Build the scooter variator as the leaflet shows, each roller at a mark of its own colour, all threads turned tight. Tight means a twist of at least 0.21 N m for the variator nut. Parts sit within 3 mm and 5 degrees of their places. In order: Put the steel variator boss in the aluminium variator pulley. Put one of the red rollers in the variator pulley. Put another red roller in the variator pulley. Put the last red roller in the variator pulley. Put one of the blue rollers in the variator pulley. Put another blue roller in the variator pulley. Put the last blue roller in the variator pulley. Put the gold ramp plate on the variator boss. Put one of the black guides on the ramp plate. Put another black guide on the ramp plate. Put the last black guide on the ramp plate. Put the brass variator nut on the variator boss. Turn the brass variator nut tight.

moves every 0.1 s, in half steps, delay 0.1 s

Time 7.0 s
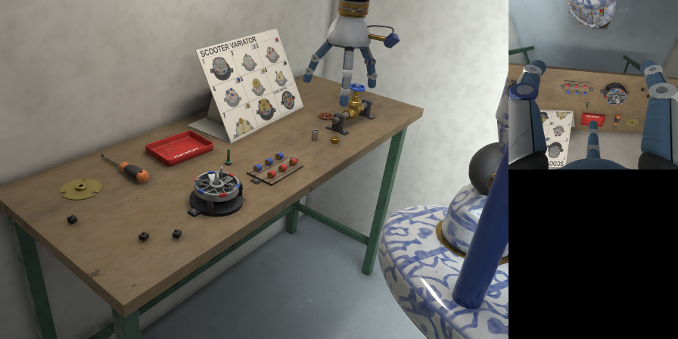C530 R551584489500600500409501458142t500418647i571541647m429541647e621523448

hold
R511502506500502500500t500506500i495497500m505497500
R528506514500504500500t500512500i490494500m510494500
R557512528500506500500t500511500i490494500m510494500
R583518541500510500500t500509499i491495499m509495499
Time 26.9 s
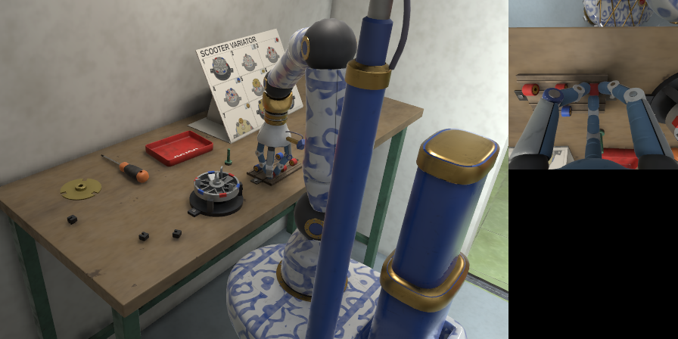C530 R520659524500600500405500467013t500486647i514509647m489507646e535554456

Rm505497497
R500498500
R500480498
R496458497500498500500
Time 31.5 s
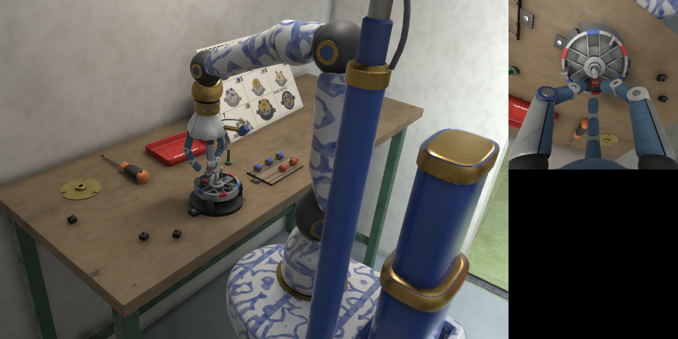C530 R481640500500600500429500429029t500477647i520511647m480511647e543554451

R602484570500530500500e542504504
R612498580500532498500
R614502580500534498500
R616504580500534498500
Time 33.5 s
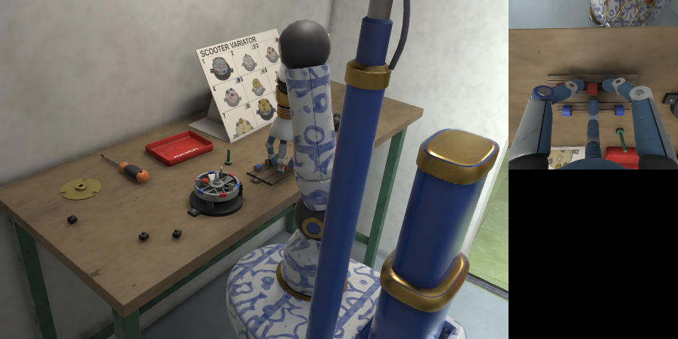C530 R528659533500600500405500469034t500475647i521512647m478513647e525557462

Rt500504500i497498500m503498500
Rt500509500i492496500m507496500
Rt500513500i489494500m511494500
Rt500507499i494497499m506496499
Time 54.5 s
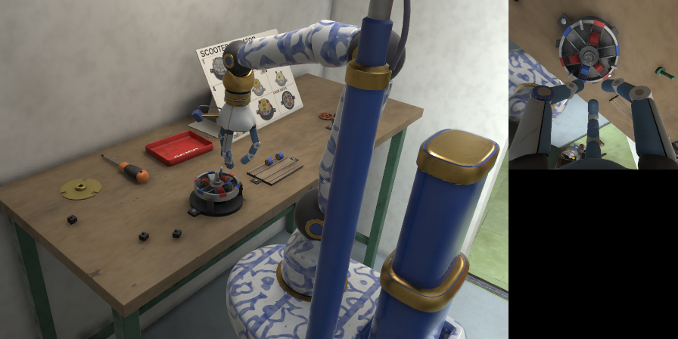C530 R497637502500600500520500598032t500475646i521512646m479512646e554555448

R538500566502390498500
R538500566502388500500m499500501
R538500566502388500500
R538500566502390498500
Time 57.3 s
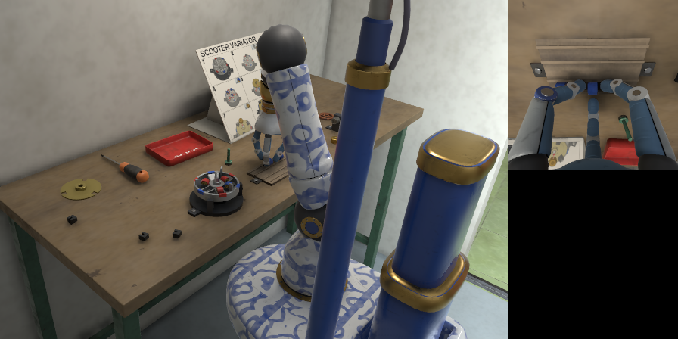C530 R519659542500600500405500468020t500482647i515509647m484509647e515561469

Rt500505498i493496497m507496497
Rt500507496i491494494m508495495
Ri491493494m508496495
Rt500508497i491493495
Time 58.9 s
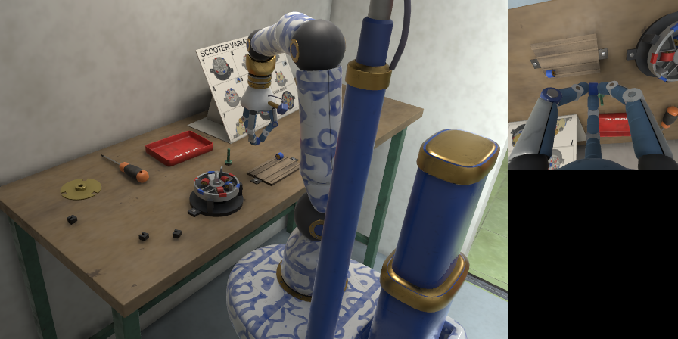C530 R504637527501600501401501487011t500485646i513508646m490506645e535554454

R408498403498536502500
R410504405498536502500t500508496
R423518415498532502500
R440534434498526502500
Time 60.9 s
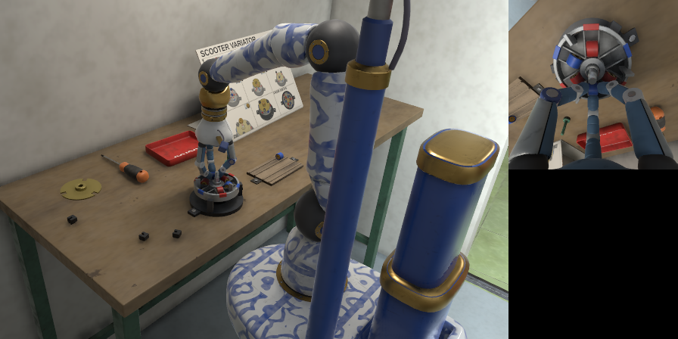C530 R482649503500600500402500521012t500484646i513507646m490506645e537554452

Rt500499500i500499500m501500500
Ri501500500m499501500
Rt500498500i501501500m498501500
Rt500498500i502501500m497501500
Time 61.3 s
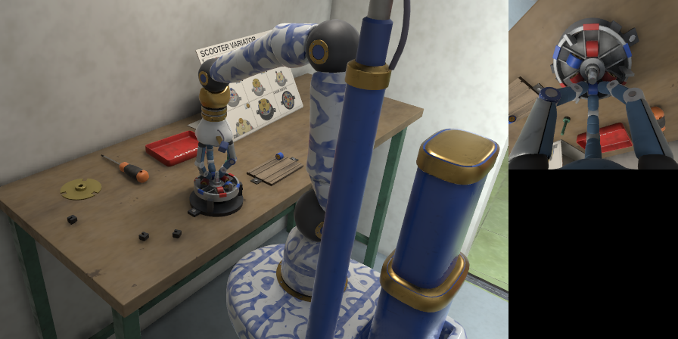C530 R482649503500600500402500521015t500483647i515508647m489506645e537554452

Rt500497500i502501500m497502500
hold
Rt500498500i502501500
Rt500498500
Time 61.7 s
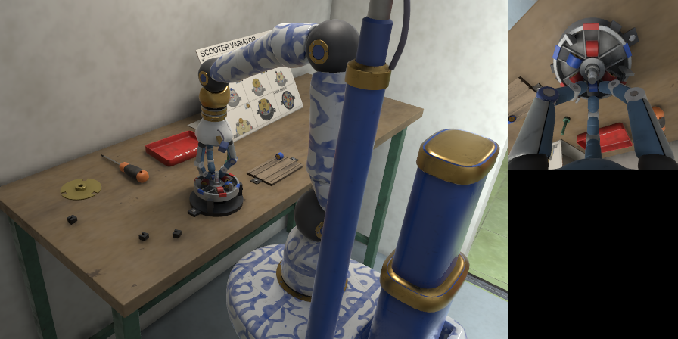C530 R482649503500600500402500521019t500481646i516509647m486508645e537554452

R500500500t500498500i502501500
hold
hold
Ri502500500
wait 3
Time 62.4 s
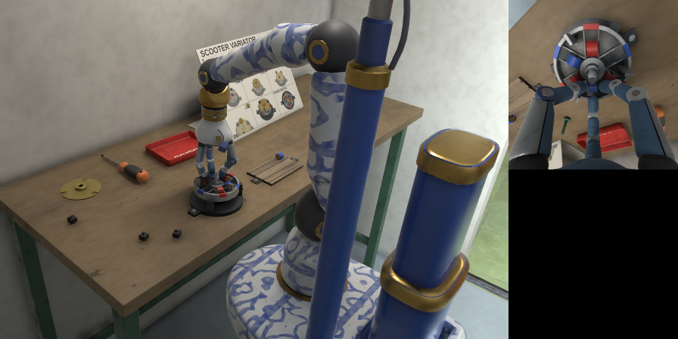C530 R482649503500600500402500521021t500480646i517509646m486508645e537554452

Rt500498501i501501501
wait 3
R500478500
R503454504500498500500t500495501i505503501m496502500
R523440523500492500500i505503500m494503501
R548444549500484500500t500497500i503502500m494504501
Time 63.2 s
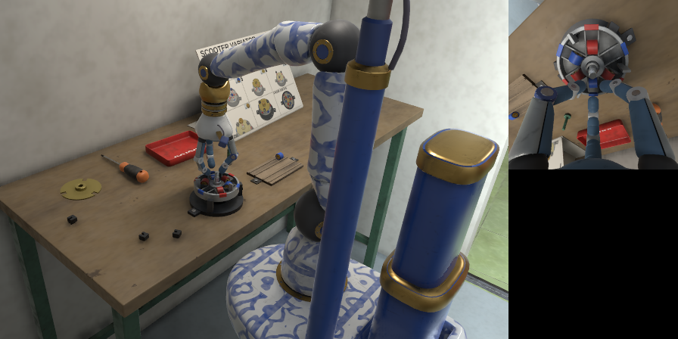C530 R483643504500600500402500520026t500477647i520511647m484509645e541554453

R575464577500474500500
R592486595500468498500m497502501
R599498604500466498500
R601502606502464498500
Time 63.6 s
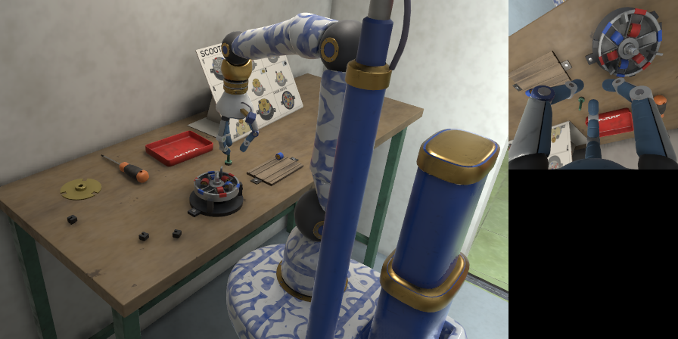C530 R499636520500600499400500501033t500475647i522512647m479512646e539554454

R601504604502464498500e399514531
R599512602502466498500
R587538592502472498500
R575566577502478498500
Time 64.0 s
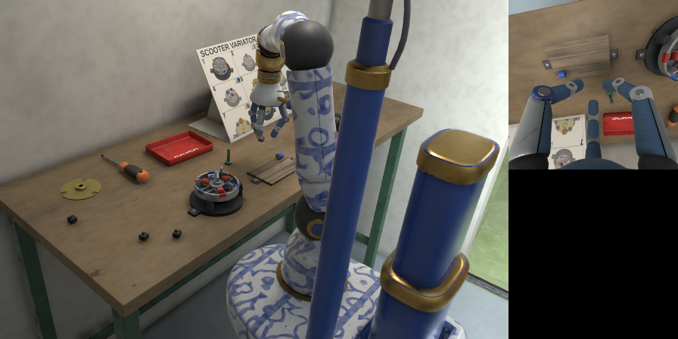C530 R519638541499600499403499476034t500475647i522512647m479513646e520559465

R550570549502488498500
R527556526
R509532509
hold
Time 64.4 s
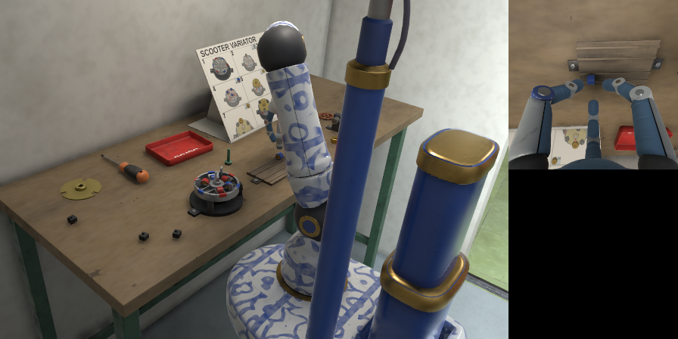C530 R528650550500600500405500469034t500475647i522512647m479513646e515563474

R500502500
hold
R500502502500498500500
R496516503
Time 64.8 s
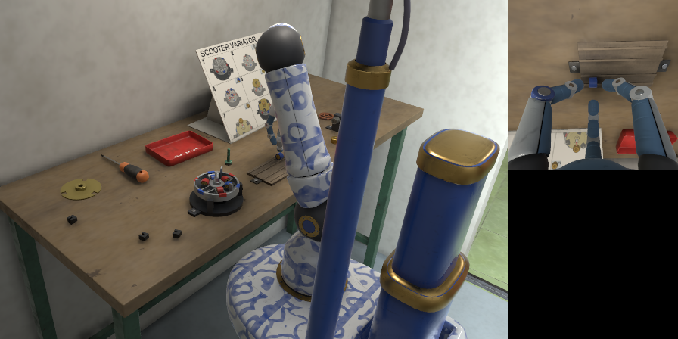C530 R528651550500600500405500469034t500475647i522512647m479513646e515563474

R491530507
R491536505e480514515
R496534501
R500522500
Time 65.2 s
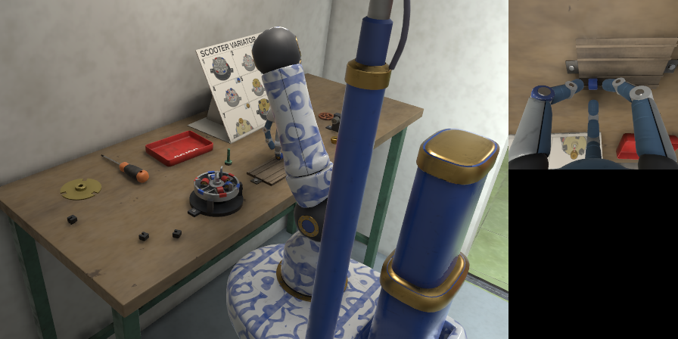C530 R527657551500600500405500468034t500475647i522512647m479513646e512565477

hold
hold
Rt500503500i497499500m502499500
Rt500509500i492496500m507496500
Rt500512500i489494500m510494500
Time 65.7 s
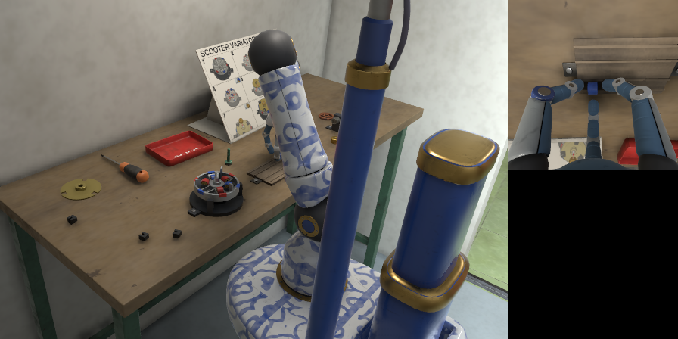C530 R527659551500600500405500468031t500476647i520512647m480512646e512565478

Rt500511500i490494500m510494500
Rt500504498i495497497m504497498
Rt500505496i492495494m505497496
Rt500507495i491493493m506497495
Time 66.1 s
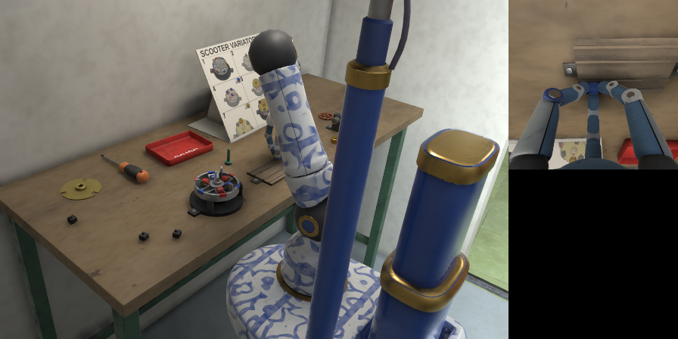C530 R527659551500600500405500468013t500485647i513509647m489506646e512565478

Ri492493495m505497497
Rt500506497i493493496m504498498
Rt500504499i496495498m501500500
hold
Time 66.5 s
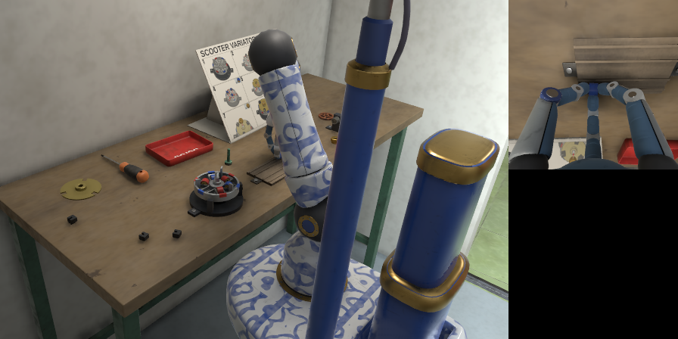C530 R527659551500600500405500468012t500485646i512509646m489506644e512565478

R500496500i496494497
R498476498500498500500t500504498
R495450493500494500500
R483418478500484500500
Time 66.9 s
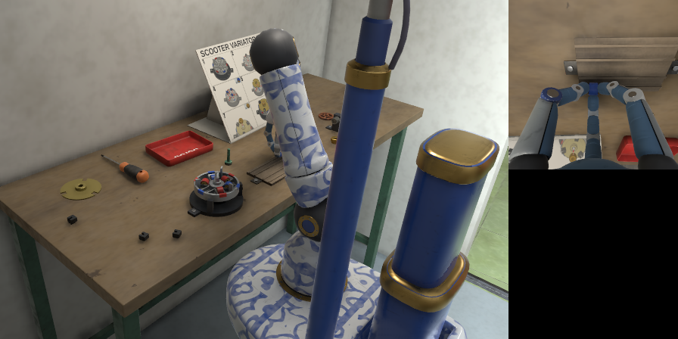C530 R526654551500600500406500466012t500485646i513508646m489506645e514564475

R467400459500470500500
R443416428500448500500t500506497i495493496m503499498
R424448403498430500500i494493496m504498498
R414476388498420500500t500507497i493493496
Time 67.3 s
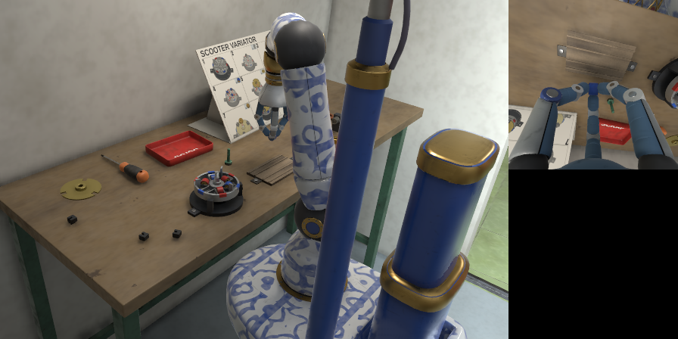C530 R516638537500600501422500437012t500485646i513508646m490506644e529556459

R411492383498416500500
R411498381498416500500
R409500381498416500500i493492496
R409500381498416500500e545502498
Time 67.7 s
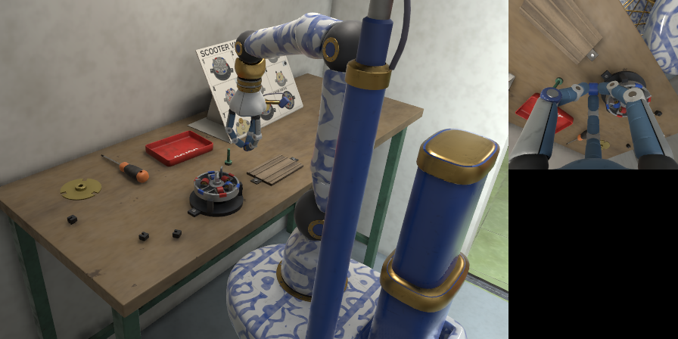C530 R498636514500600501471501404012t500485646i513508646m490506644e547554452

R411504383498416500500
R419516394498422502500
R433530410498432502500
R461542446498456500500
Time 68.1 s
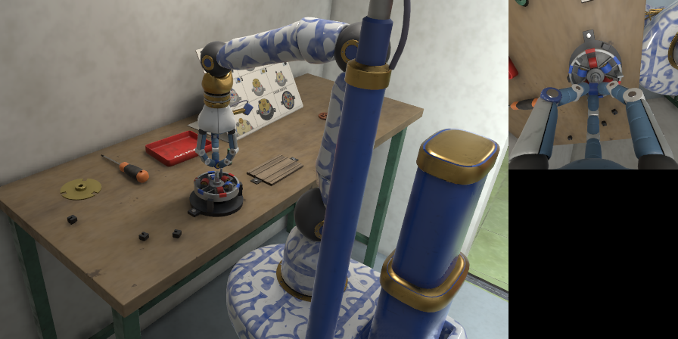C530 R481639492500600501525501403012t500485646i513508646m490506644e548554452

R485546478
R499532496
hold
hold
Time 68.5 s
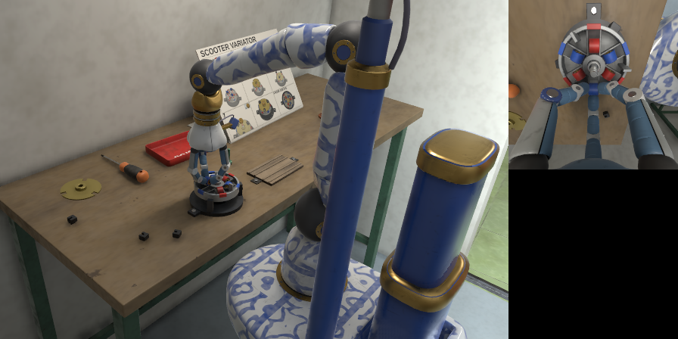C530 R480646490501600501533500406012t500485646i513508646m490506644e545554452

hold
R500508500
R502516502i493491495m502499499
R502518502
R502514502
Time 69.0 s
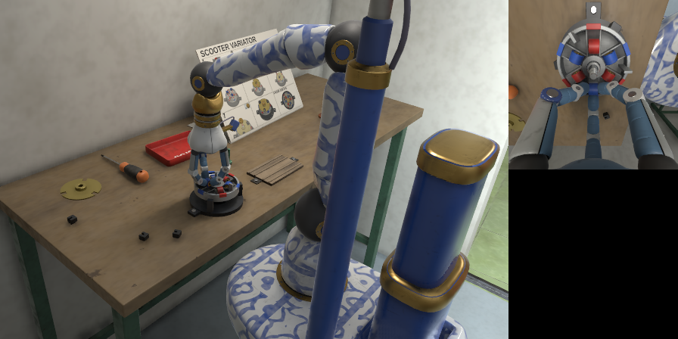C530 R480648490500600500533500406012t500485646i513508646m490506644e544554452

hold
hold
hold
Rt500504499i497496498m501499500
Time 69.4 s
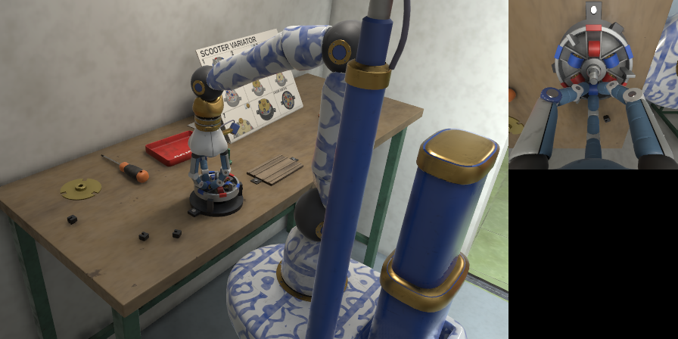C530 R480649490500600500533500406012t500485646i513508646m490506644e544554452

Rt500499500i499500500m501500500
Ri501500500m499501500
Rt500499500i501501500m498501500
Rt500498500i502501500m497501500
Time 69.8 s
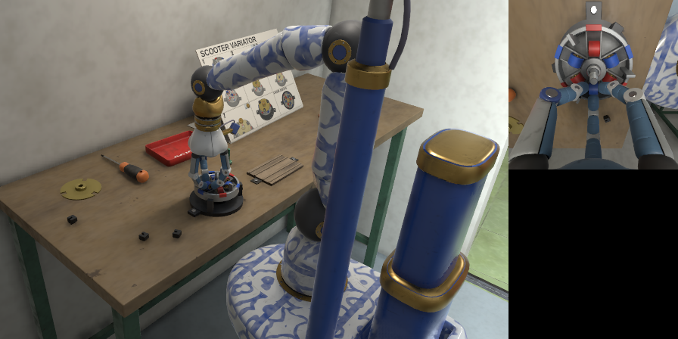C530 R480649490500600500533500406015t500483647i514509647m489507644e544554452

Rt500498500i502501500m498501500
Rt500498500
Rt500498500
Rt500498500
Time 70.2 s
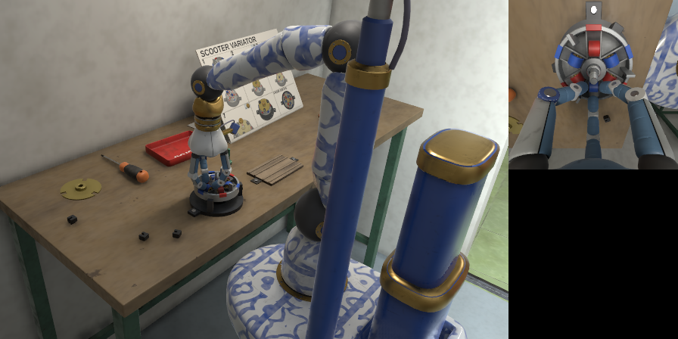C530 R480649490500600500533500406018t500482646i516510647m487507645e544554452

Rt500498500
Rt500498500
Rt500498500
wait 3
R500484500
R498466500t500498501
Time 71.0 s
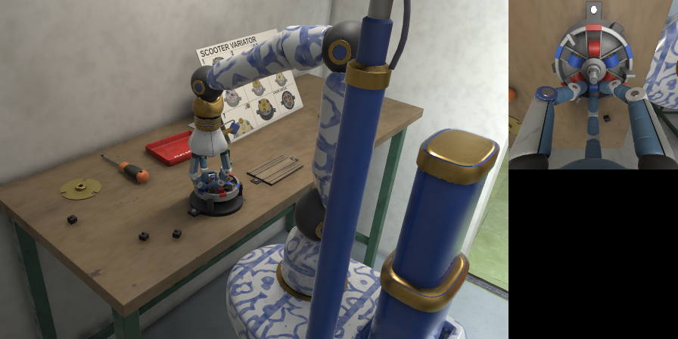C530 R480649490500600500533500406019t500480646i516510647m487507645e544554452

R492448501t500500501i501500500m498501501
R486440502m497502502
R484446502i501500500m496502502
R484462502m497502501
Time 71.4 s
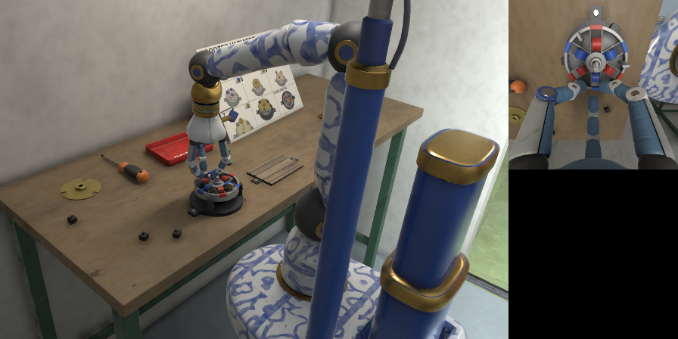C530 R478638490500600501533501406022t500480647i517510647m485508646e546554452

R490480503
hold
R500500500
hold
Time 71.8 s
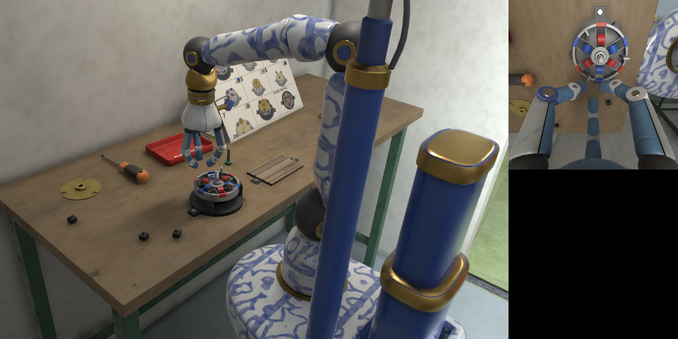C530 R476634491500600500533500406023t500480647i517510647m483510646e545554452

Rt500499500i501500500m499500500
Rt500491503i508505503m492505503
Rt500471506i525515506m475515506
Rt500456504i542524503m458524503
Rt500452497i544525497m456525497
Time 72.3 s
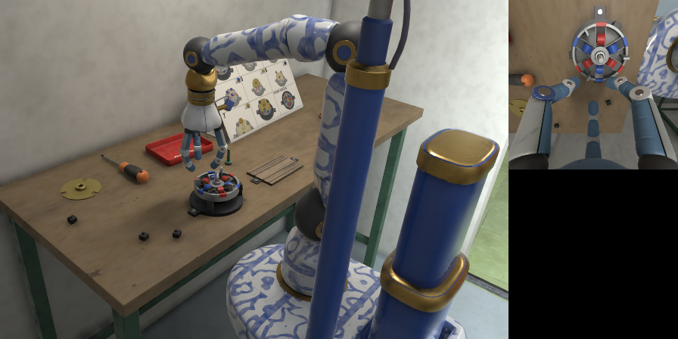C530 R476634491500600500533500406077t500453653i540523653m460523652e545554452

Rt500468495i531518494m469518494
Rt500480495
hold
hold
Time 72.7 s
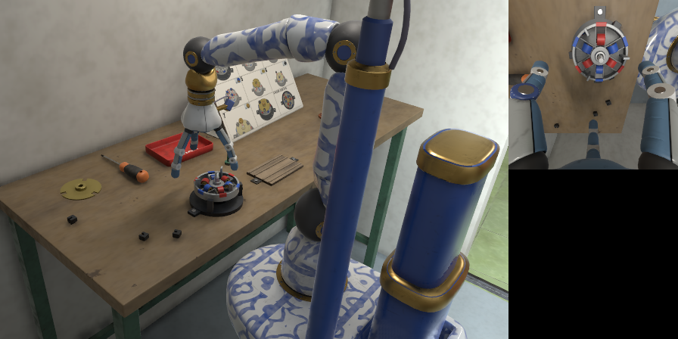C530 R476634491500600500533500406142t500418647i570541647m430540647e545554452

R481502504500510500500t500506500i499499500m502499500
R457502508500522500500t500513500i494496500m507496500
R423504514500538500500t500512500i491494500m510494500
R399504519500552502500t500510499i491495499m509494499
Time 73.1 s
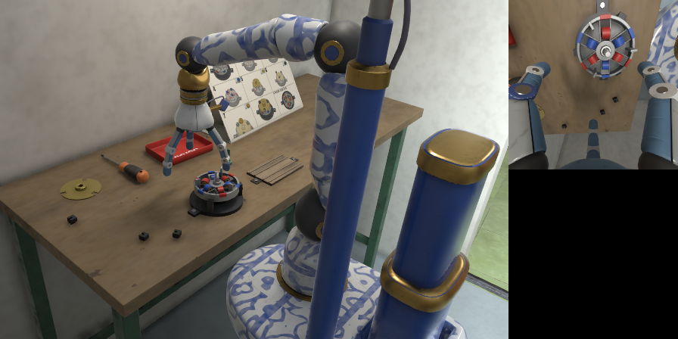C530 R468634492501600500518500402130t500428647i564537647m437537647e535554451

R382506523500562502500t500506499i492495499m509495499
R374506524500566502500t500505500i491495500m510494500
R372508525500568502500t500505500i490494500m511494500e361552496
R370508525500568502500t500506500i490494500m511494500
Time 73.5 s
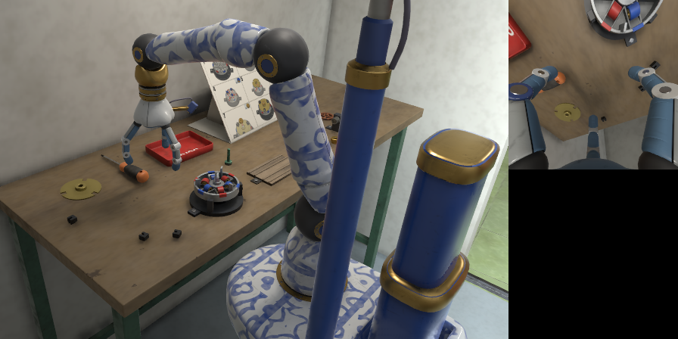C530 R442635497501600500472500404107t500436647i553530647m449530647e507561450

R370506523500566502500t500507500i490495500m510494500
R372508523500566502500t500508500i490494500m511494499
R374524524500564502500t500508500i490494498m510494495
R382542523500556502500t500508500i490494494m510494491
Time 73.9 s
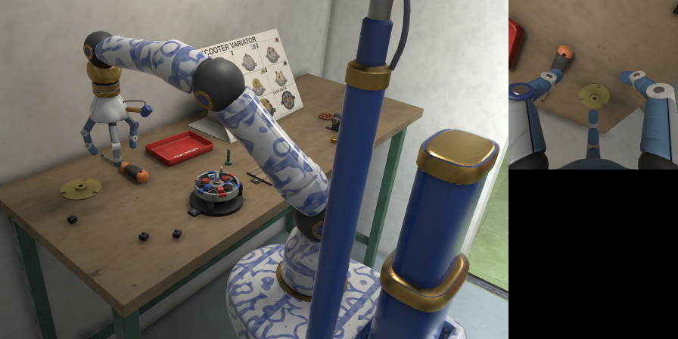C530 R416638501501600500431501428081t500445647i541523646m462522645e481580456

R409568518500540502500t500508500i490494490m511494488
R438586512499524504500t500509499i489494488m510494491
R461574507499512504500t500511494i490494492m504498495
R477552505t500512490i496498496m503498498
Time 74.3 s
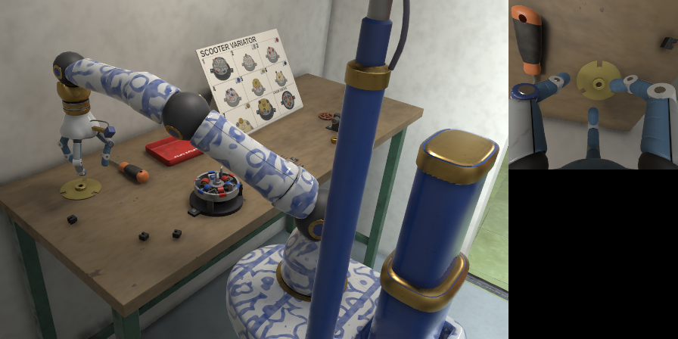C530 R401653504501600500418501443054t500457645i527516634m474515633e470596463

R490526503500502502500t500512488i497499499m502498500
Rt500511492i499499499m501499500
Rt500504501i495497498m504498499
Rt500495504i499499500m501500500
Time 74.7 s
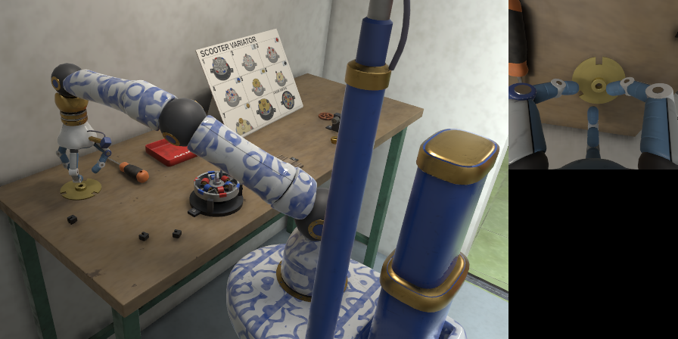C530 R400656505500600500417500444041t500470635i524514632m475514633e469598464

Rt500498499
Rt500503495
R500502498t500505496
R495512493t500504499
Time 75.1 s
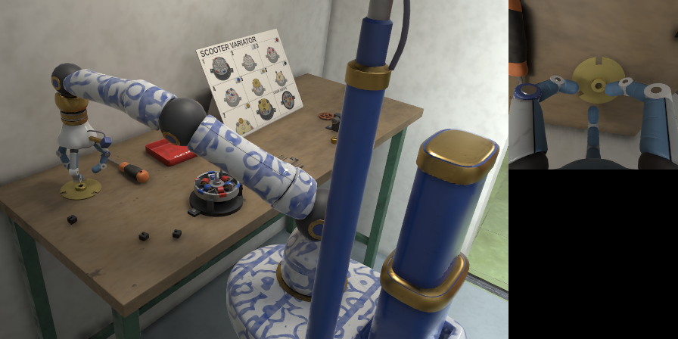C530 R400656504500600500417500444040t500470633i524513633m476514633e469598463

R489522489500498500500t500502500
R489530489
R495530493500498500500
R498530498e494506487
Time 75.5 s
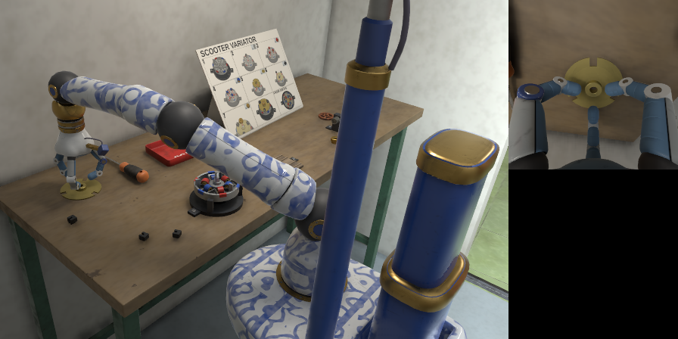C530 R398662502500600500418500443039t500472633i524514633m476514633e468600462

R500526500e494506487
R500516500e497504496
hold
hold
